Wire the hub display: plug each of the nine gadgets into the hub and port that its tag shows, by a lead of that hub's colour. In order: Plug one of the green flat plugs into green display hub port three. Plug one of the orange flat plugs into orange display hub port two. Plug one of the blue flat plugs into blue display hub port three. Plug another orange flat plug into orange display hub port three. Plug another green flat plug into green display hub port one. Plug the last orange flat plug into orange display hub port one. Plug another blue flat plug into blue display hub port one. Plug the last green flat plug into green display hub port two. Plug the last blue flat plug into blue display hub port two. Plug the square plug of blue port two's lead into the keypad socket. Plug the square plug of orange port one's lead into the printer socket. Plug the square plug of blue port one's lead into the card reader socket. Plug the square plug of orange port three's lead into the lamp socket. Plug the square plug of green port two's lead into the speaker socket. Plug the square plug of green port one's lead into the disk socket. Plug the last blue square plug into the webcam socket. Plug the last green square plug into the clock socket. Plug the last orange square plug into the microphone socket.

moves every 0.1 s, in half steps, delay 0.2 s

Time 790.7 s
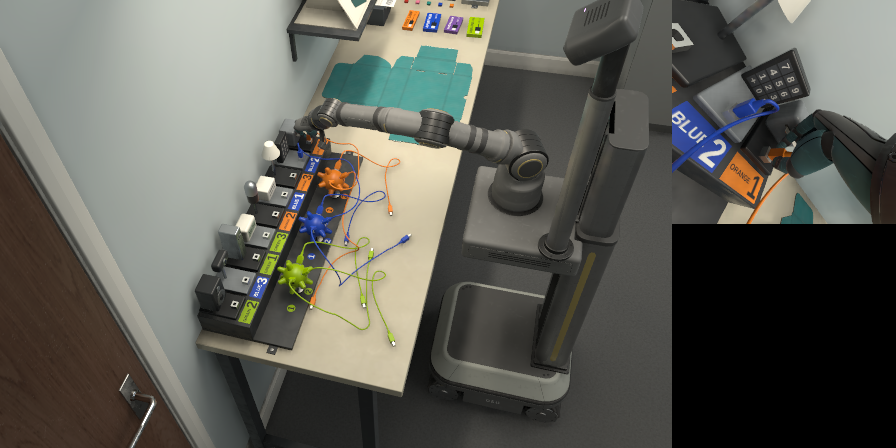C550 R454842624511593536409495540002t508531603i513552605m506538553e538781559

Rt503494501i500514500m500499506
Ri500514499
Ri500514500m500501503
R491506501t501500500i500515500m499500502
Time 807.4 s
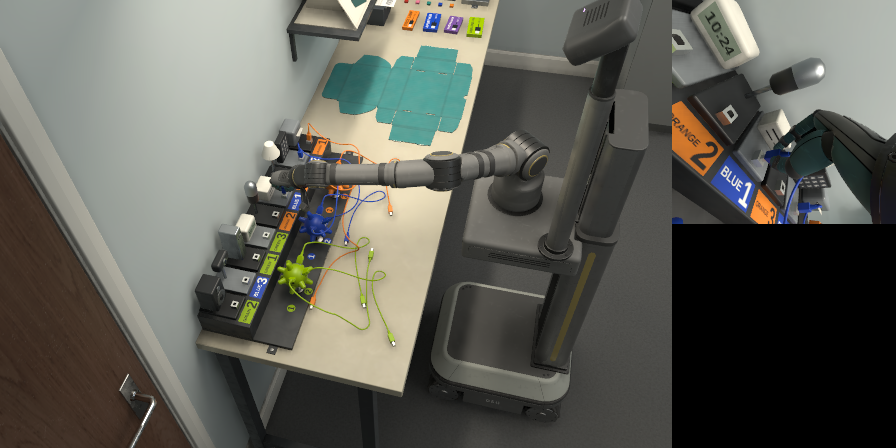C550 R437839569496591542408480533001t511529604i516548606m505538553e541791532

R499506506500508503500t505524490i503475487
R499508508499512506500t506533482i505467478
R500510510499516506500i506466478
R500510510499514506500t507533482
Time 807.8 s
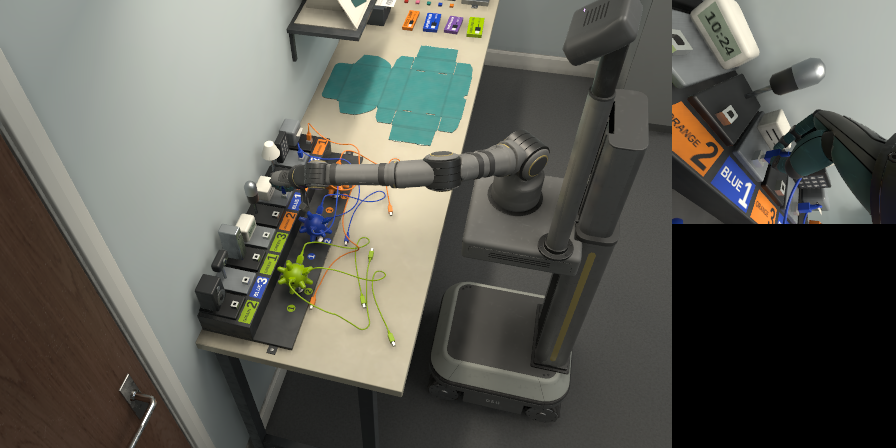C550 R437839569496591542408480534001t511529604i515548606m505538553e541791532

R500512510498510504500
R500516507
R500518507
R500518507
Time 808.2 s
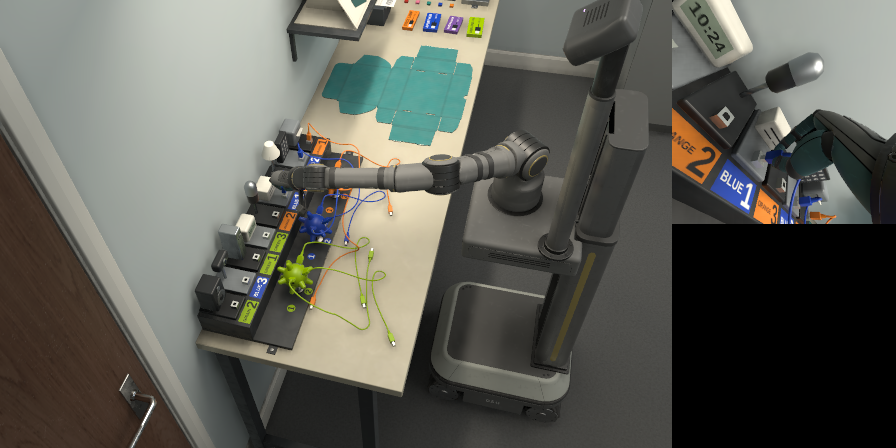C550 R437840570496591542411477540000t508531603i514547605m505538553e541794532

R500520507499502498500
R500520507
hold
hold
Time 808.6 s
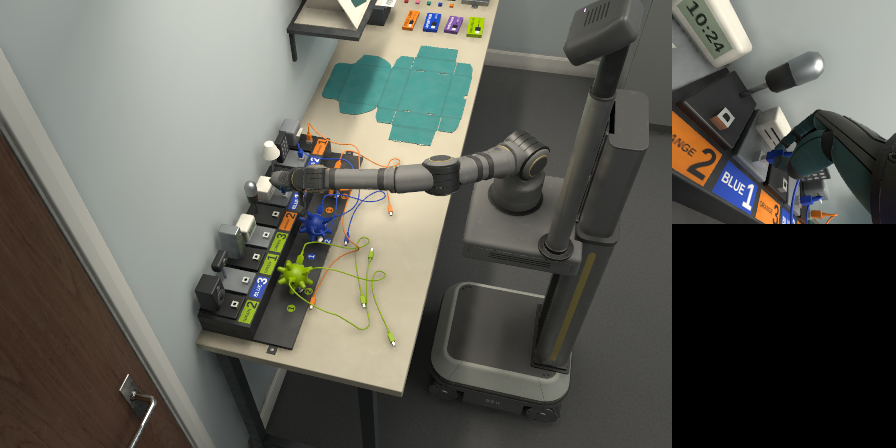C550 R437840570495591542412476541000t507532603i514548606m505538553e540795532

hold
R501514509492502503500t509528486i506468481
R501510509484504509500t509526488i506470483
R501510509478504514500t508524490i505472485
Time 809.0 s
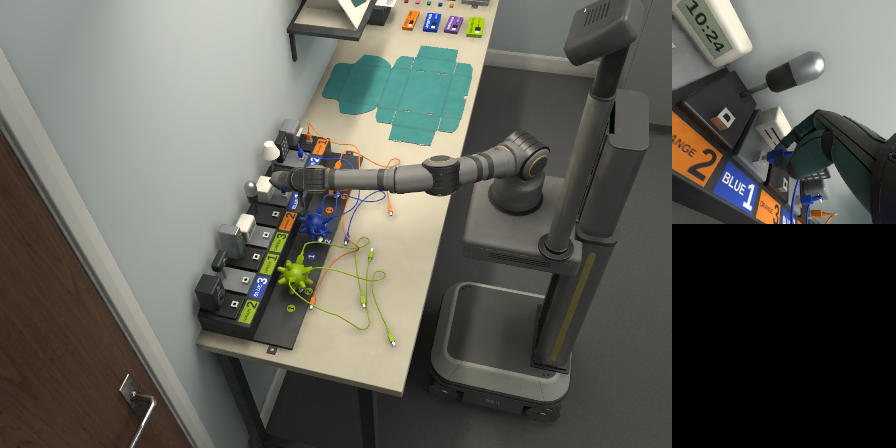C550 R437840570495591542412476542000t507532602i514548606m505538553e540795532

R503510508476504515500t508523490i505473486
R503512508475502513500t508522491i505474487
R503514508475500513500
R501514509475504516500i505474487
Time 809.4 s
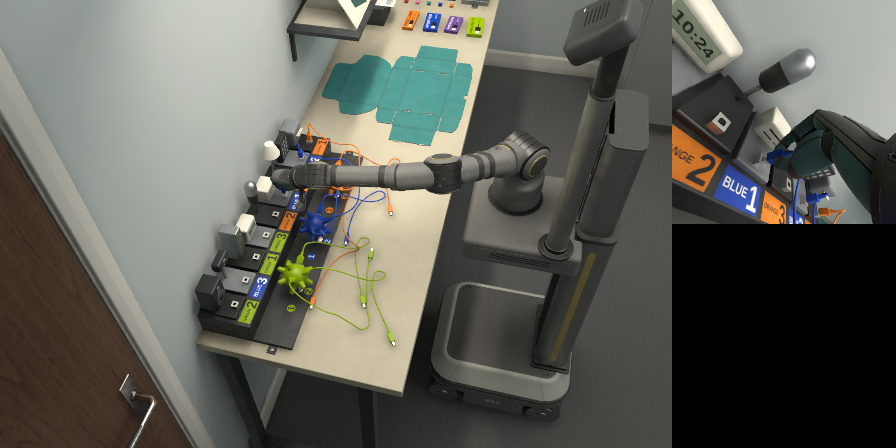C550 R437840570490593534414474545000t507532603i514548606m505538553e541792531

R500514510476506518500t508521491
R500516507476498515500t508521492i505474488
R502518506477488509500
R502518506483480500500
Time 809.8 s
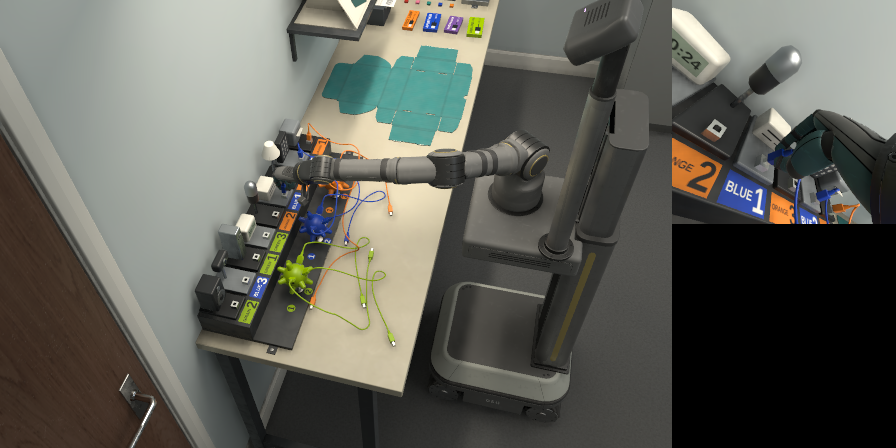C550 R437840570482596523417473549000t507532603i513549606m505538553e543788531

R502518506489480495500
R500518507495490496500
R499518506496502501500
R498516504496510505500
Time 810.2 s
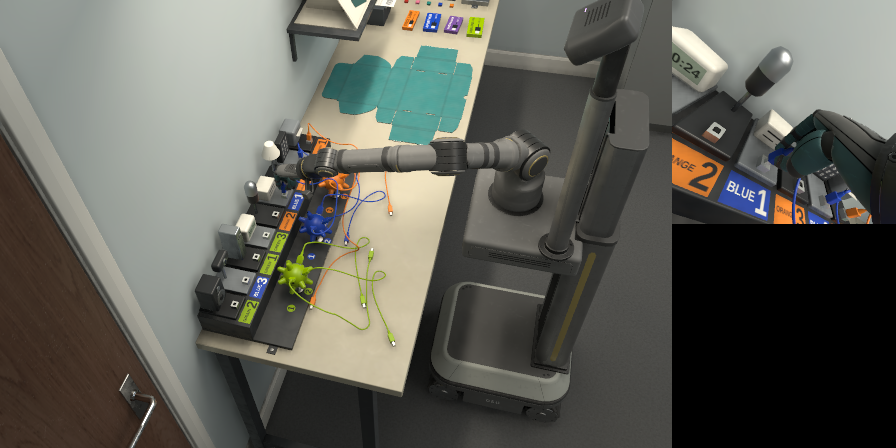C550 R437840571478597513415475546000t507533602i513550607m505538553e544781536

R497516502496512505500
R498516501498506501500
R498516501499500498500
hold
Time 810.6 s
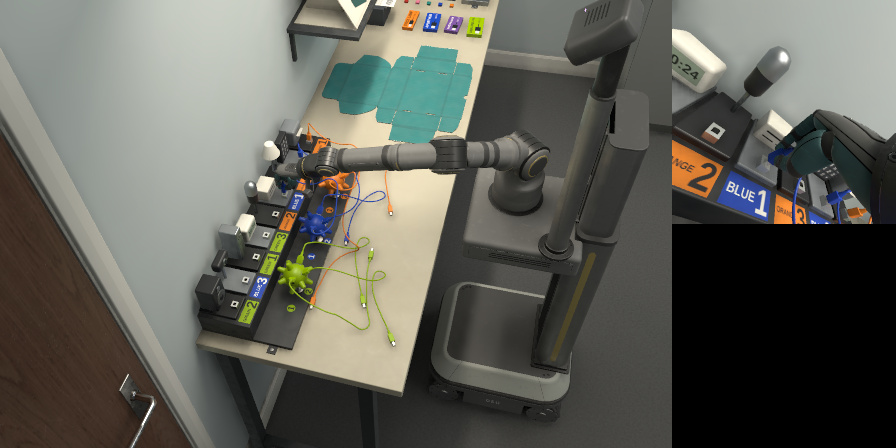C550 R437840571477596512416474548000t507533603i513550607m505538553e544781535

hold
hold
hold
R497514500497502500500
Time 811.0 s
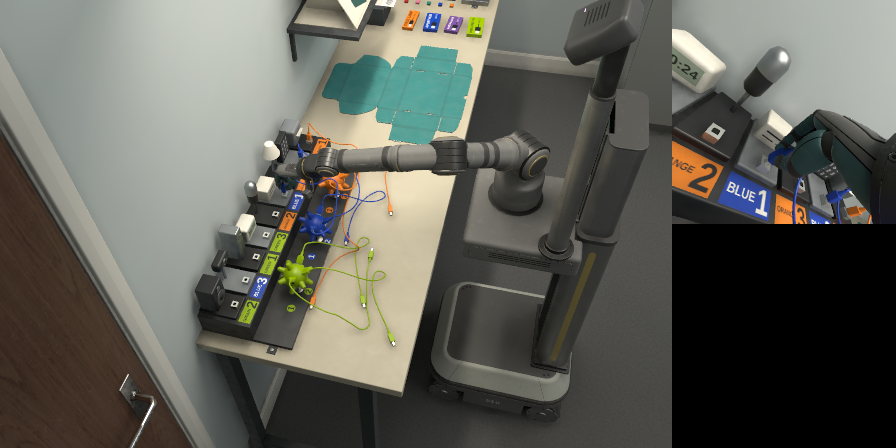C550 R437840571477596512416474547000t507533603i513550607m505538553e544781535

R498510497497506500500
R498510494497508500500
R498510494497508500500
R498512494496506501500
R498514497496506501500
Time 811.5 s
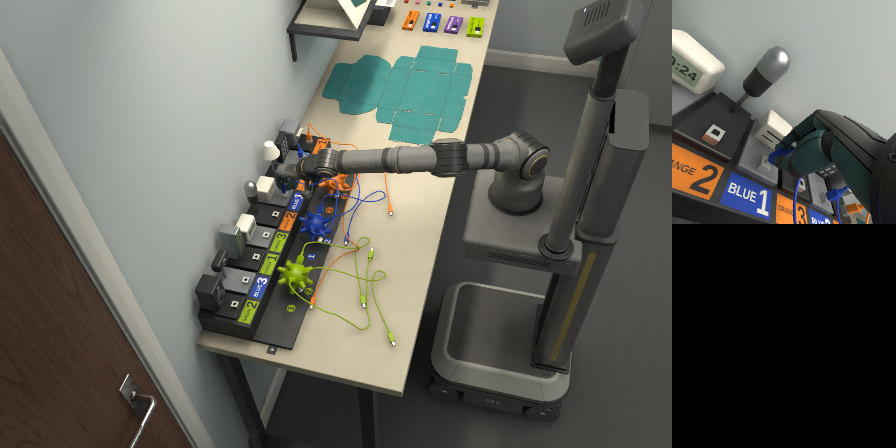C550 R437840570477597512417474550000t507533602i513550607m505538553e544782534

R496514498496510501500
R494514499496512501500
R496516498497506500500e496518491
R498516497499494498500e499504498
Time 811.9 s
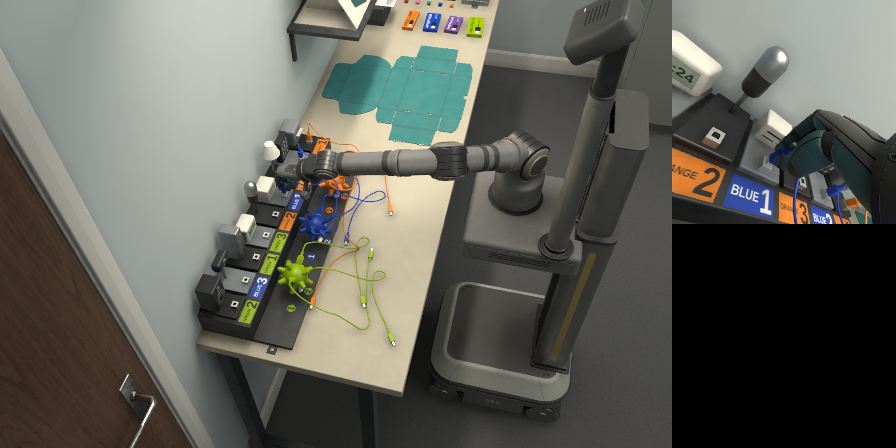C550 R437840570477597512420474554000t506534602i513550607m505538553e544784533

R500516497500484497500
R502516499502480496500
R500516503500490497500
R498516501497504500500
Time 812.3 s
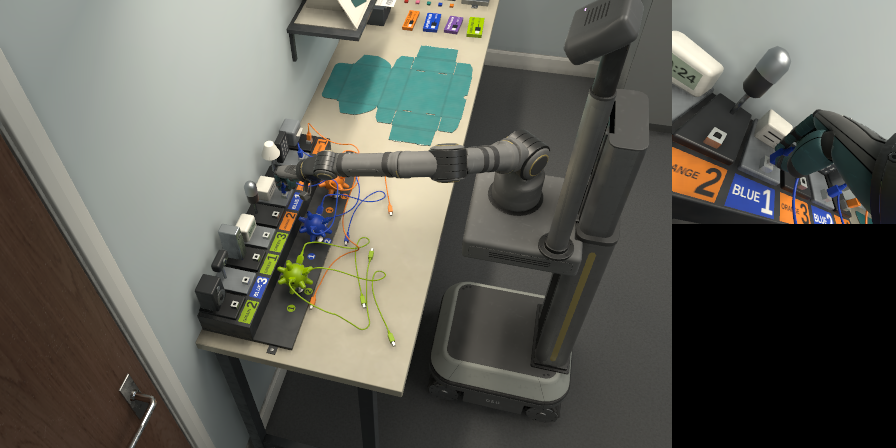C550 R437840570477597512418474551000t506534602i513550607m505538553e544784532

R497516502496512501500
R497514500496512501500
R497514500497504500500
R498514501
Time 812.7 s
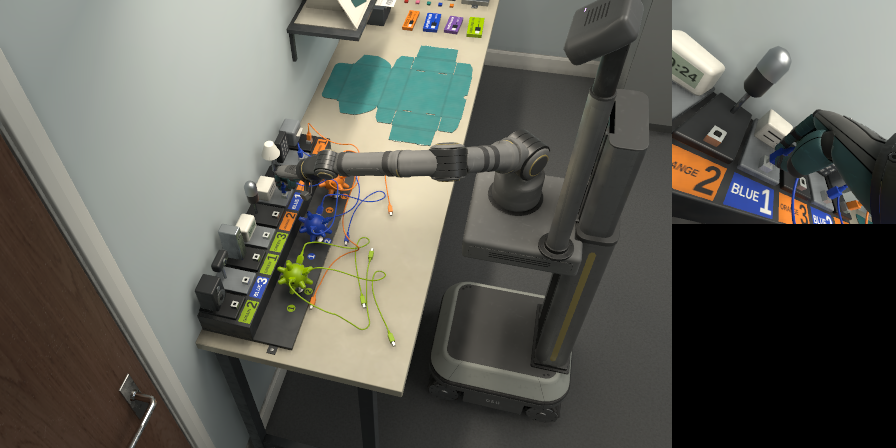C550 R437840570477597512419474552000t506534602i513550607m505538553e544784532

R498514501497496500500
hold
hold
hold
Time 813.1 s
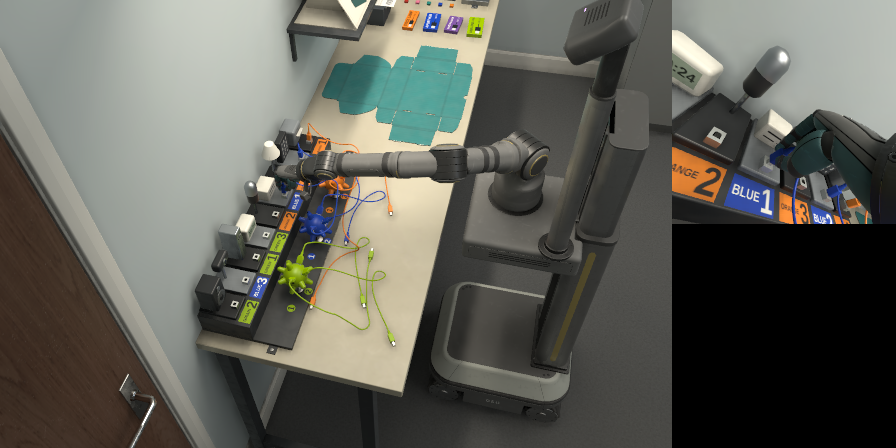C550 R437840570477597512419474552000t506534602i513550607m505538553e544784532

R498514501499500498500
hold
hold
R497512500497504500500
R497510500496508501500
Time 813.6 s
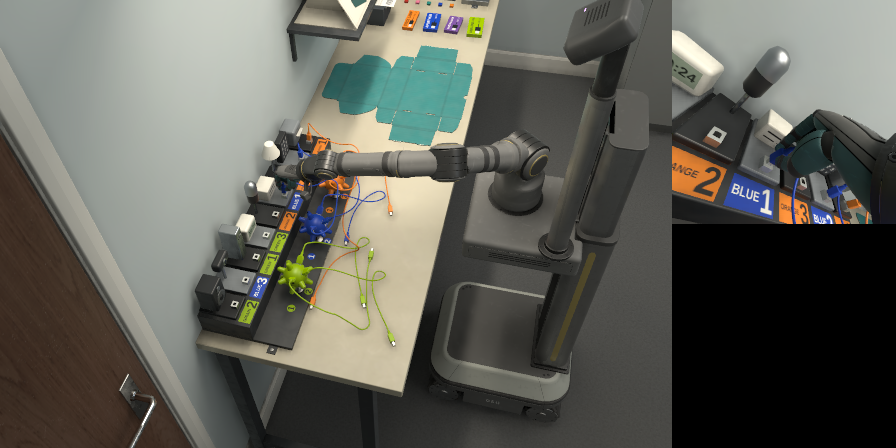C550 R437840570477597512419474552000t506534602i513550607m505538553e544784532

R496510498496512501500
R498510497496512501500
R498512497496510501500
R496514498
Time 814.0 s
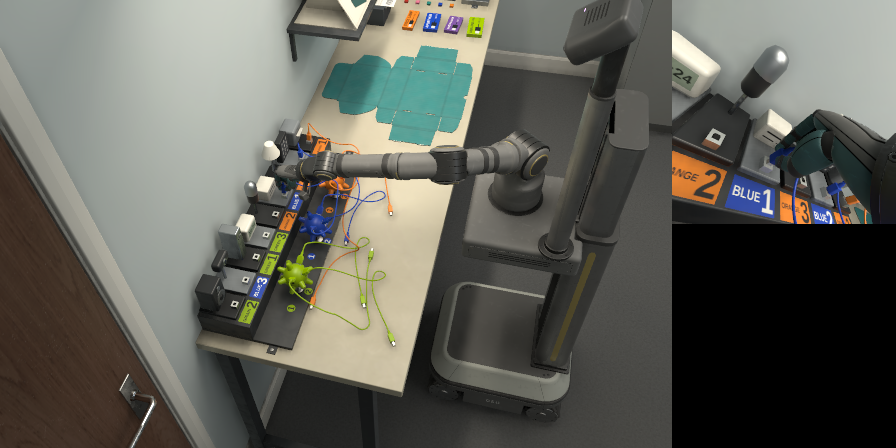C550 R437840570477597512421474556000t505534602i513550607m505538553e544785531

R496514498496510501500
R494514499496514501500
R496514498497506500500
R498516497499494498500
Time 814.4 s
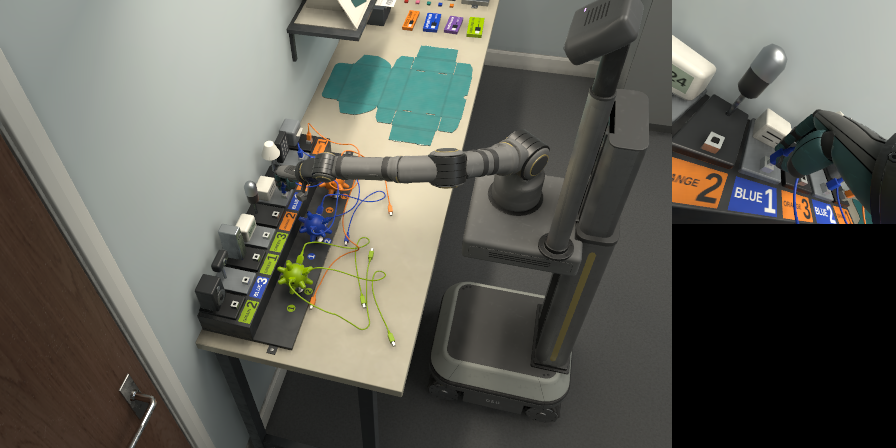C550 R437840570477597512424474560000t505534602i513549607m505538553e543787531

R499516498500482497500
R502516499500480497500
R500516500499490498500
R498514501497504500500
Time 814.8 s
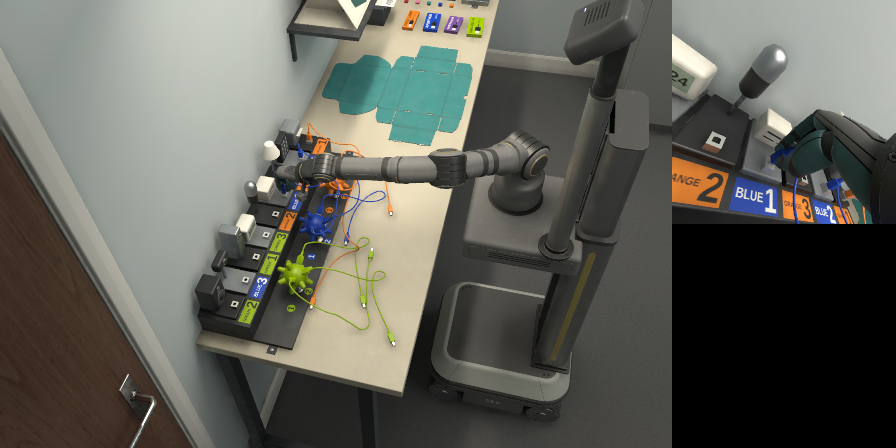C550 R437840569477597512422474558000t504534602i513549607m505538553e543787531

R497514502496512501500
R496514501496512501500
R497514500497506500500
R497514500499500498500
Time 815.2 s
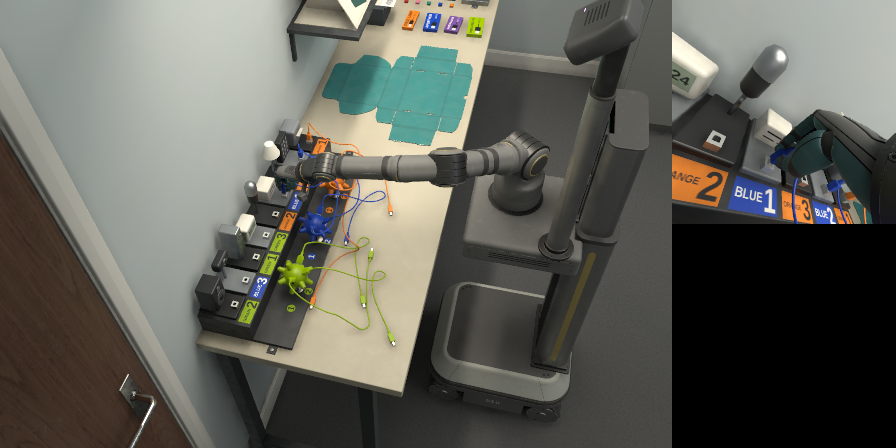C550 R437840570477597512423474558000t505534602i513549607m505538553e544787531

R497514500499496498500
hold
hold
hold
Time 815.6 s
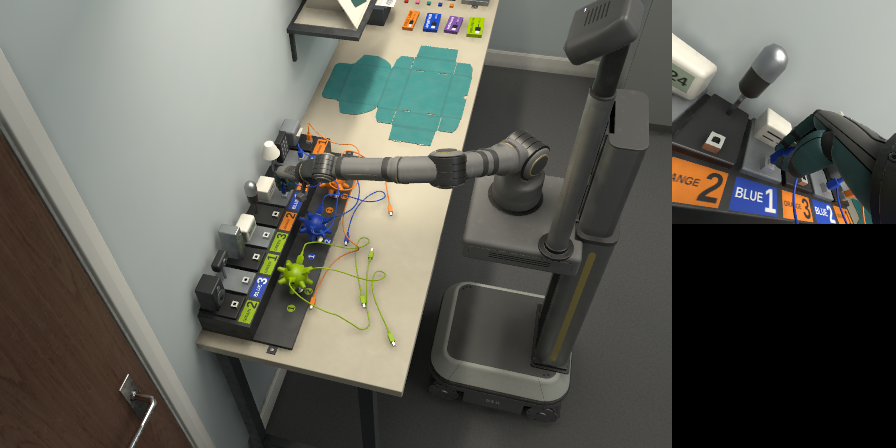C550 R437840569477597513423474559000t505534602i513549607m505538553e543787531

hold
Rt512529484i508463477
Rt514537476i511457467
R497516500t514537475i511456466
hold
R497518500i511456465
